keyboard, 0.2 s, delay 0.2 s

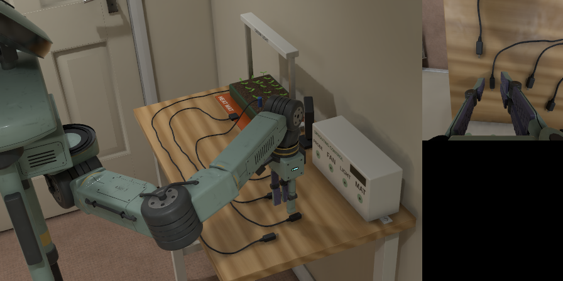R 94 924 1142, 0 100 0, -43 0 90, 32. Camera 1811, -5 54 84, 100 9 0

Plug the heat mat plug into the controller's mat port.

> d9 f14 w4
